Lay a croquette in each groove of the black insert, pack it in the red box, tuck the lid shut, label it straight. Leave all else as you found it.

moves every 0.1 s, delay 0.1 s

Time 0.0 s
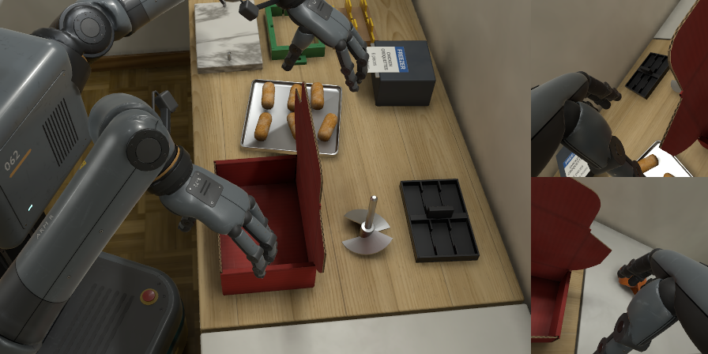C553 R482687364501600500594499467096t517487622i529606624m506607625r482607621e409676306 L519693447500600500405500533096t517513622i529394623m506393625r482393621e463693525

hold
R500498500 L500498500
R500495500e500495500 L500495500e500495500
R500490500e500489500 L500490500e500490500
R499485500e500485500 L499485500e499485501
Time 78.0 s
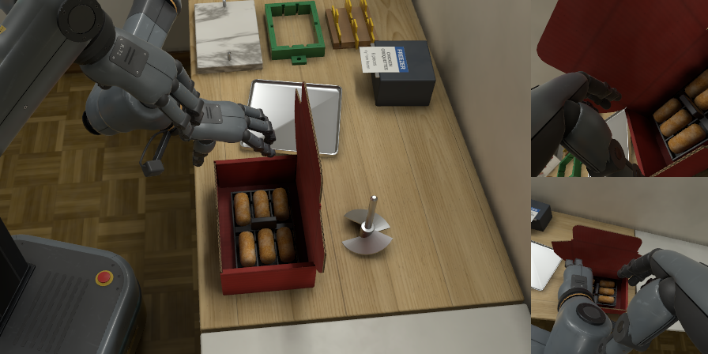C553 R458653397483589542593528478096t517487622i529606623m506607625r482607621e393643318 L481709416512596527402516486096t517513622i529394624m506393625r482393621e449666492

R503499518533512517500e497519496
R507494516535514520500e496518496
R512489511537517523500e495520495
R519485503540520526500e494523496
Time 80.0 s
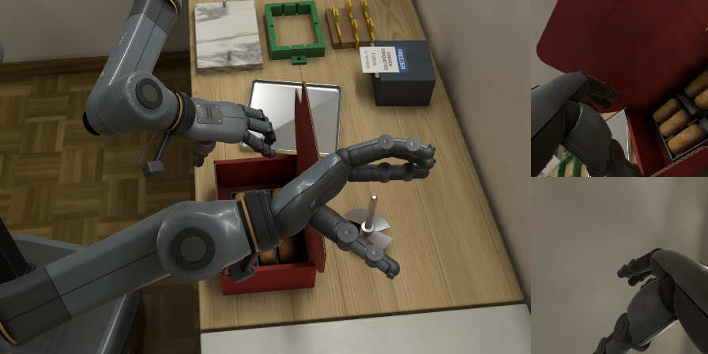C553 R532645343593510463538468587096t517487622i529606623m506607625r482607621e396675324 L481709416512596527402516486096t517513622i529394624m506393625r482393621e449666492

R501516511537505529500e516495513
R498539494541506532500e510498509
R495554479542507532500
R490558475542508531500
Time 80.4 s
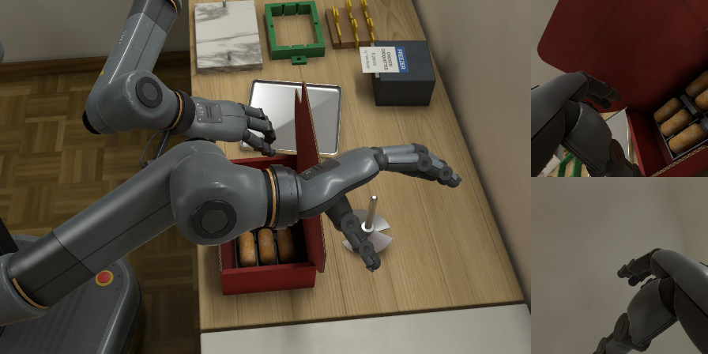C553 R532659345568571484567447552096t517487622i529606623m506607625r482607621e403674330 L481709417512596527402516486096t517513622i529394624m506393625r482393621e449666492

R486552481540507529500
R483543490538506527500e498502500
R481534497535505524500e498501498
R481526500532504521500e498501498
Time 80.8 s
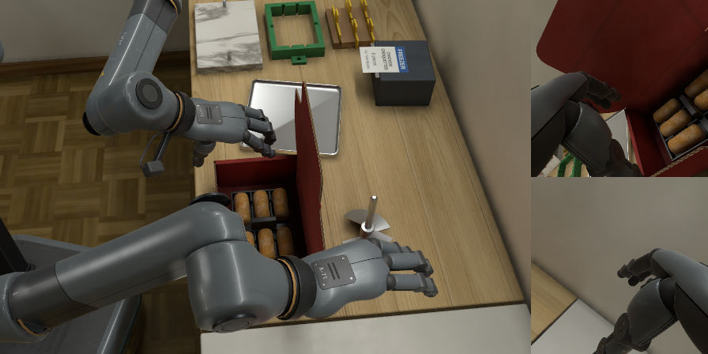C553 R524681340532590529591462516096t517487622i529606623m506607625r482607621e403675330 L481709416512596527402516486096t517513622i529394624m506393625r482393621e449666492

R483520502529503519500e499501499
R484514502526502516500e501501499
R486509503522501514500e500501500
R488505504519500512500e500500501
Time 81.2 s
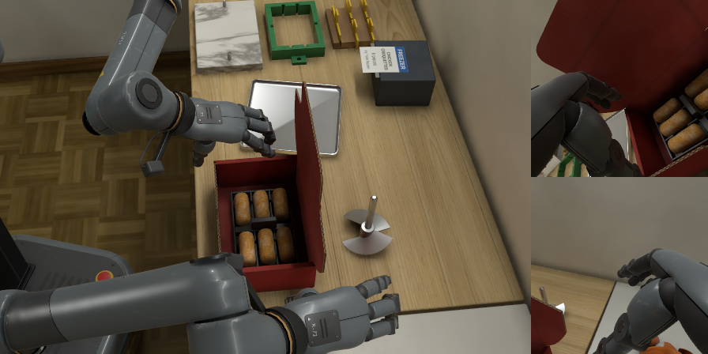C553 R517688341513578561598483502096t517487622i529606623m506607625r482607621e402676329 L481709416512596527402516486096t517513622i529394624m506393625r482393621e449666492

R490503503516500509500e500501500
R492502502513500507500
R494501501509500505500
R496500501505500503500
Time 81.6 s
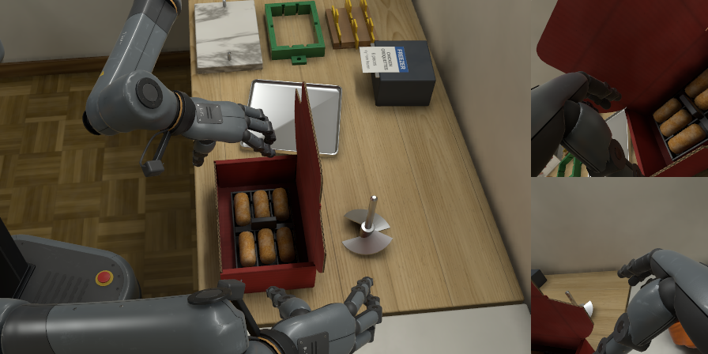C553 R512689343502560580600498499096t517487622i529606623m506607625r482607621e402677329 L481709416512596527402516486096t517513622i529394624m506393625r482393621e449666492

hold
hold
hold
hold
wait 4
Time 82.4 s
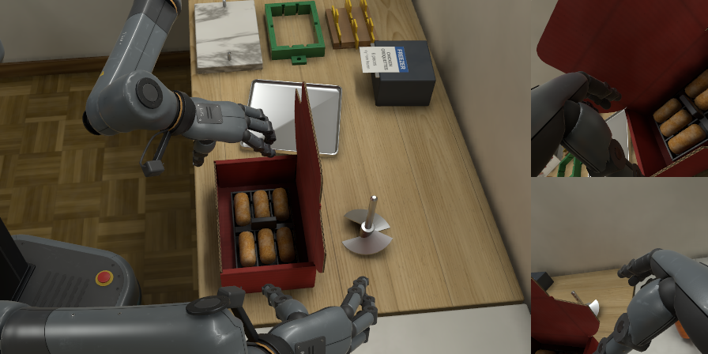C553 R511689344501558582600500499096t517487622i529606623m506607625r482607621e402677329 L481709416512596527402516486096t517513622i529394624m506393625r482393621e449666492

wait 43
R501501502t500502501i500498501m500497500r500497500 L501495500501500500500t500490502i500502501m500503499r500502500e501494499
R501502503t500508502i499492501m500492500r501492500 L503490499502499500500t500485502i499508501m500508499r501508500e503485494
R501502503t500511501i499489501m500488500r501488500 L505484498504499500500t500482502i499511501m500511500r501511500e504477491
R501503503t500510501i499489500m500488500r501488500 L506479497505500501500t500486500i499512500m500512500r501511500e503475491
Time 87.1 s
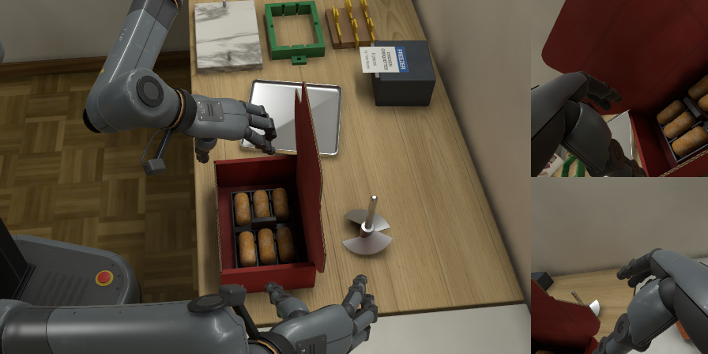C553 R512690345501558582600500499089t517494624i528598625m506600625r483599621e402677330 L483705416512595530402516486082t517500624i528402625m506400624r483400621e451660490

R501502503t500512500i499489500m500488500r501488500 L507475496505500501500t500488500i499511500m500513500r501511500e503471488
R501502504t500512500i499488500m500488500r501488500 L507474496506499500500t500487500i499512500m500512500r501511500e502469488
R502503505t500512500i499487500m500488500r501488500 L507473496506499500500t500485500i499512500m500512500r501511500e500469488
R503504506t500512500i499488500m500488500r501488500 L508472496506499501500t500486500i499512500m500512500r501511500e498469487
